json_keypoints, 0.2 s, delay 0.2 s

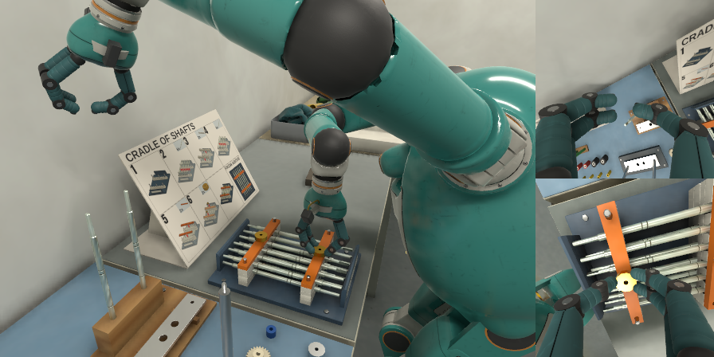R 281 172 85, 1 0 -100, 98 -19 1, 19, tips 0 -19 144, 12 16 145, -12 19 146. L 615 411 411, 51 10 -86, -43 -83 -35, 19, tips 0 18 129, 12 -17 131, -12 -17 130. Base. Camera 153 796 554, 34 -83 -43, -93 -38 1
{"right": {"points": [279.3, 171.9, 205.0, 261.4, 175.6, 84.8, 299.6, 168.2, 85.2], "thumb": [0.0, -18.8, 144.0], "index": [11.5, 15.8, 145.0], "middle": [-11.5, 18.6, 145.8]}, "left": {"points": [554.3, 399.1, 513.4, 606.9, 394.5, 403.9, 623.4, 426.7, 417.2], "thumb": [0.0, 18.4, 129.4], "index": [11.5, -17.5, 130.6], "middle": [-11.5, -16.9, 130.5]}, "base": [0.0, 0.0, 0.000]}

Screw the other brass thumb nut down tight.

{"right": {"points": [279.7, 171.0, 205.2, 270.6, 174.4, 85.1, 292.1, 165.9, 85.4], "thumb": [0.0, 10.4, 129.2], "index": [11.5, -1.3, 137.8], "middle": [-11.5, -6.7, 133.9]}, "left": {"points": [554.5, 398.6, 513.5, 607.1, 394.1, 404.0, 623.6, 426.3, 417.4], "thumb": [0.0, 18.6, 129.5], "index": [11.5, -17.6, 130.5], "middle": [-11.5, -17.1, 130.5]}, "base": [0.0, -0.1, 0.000]}
